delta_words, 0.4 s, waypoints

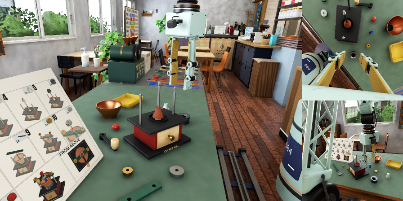R 116 190 760, -1 100 1, -60 -1 80, 63. Camera 380, 1 34 94, 100 -2 0

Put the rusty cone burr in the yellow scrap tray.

R left 47 up 54 near 68 tipnear 1 ccw 1 close 13
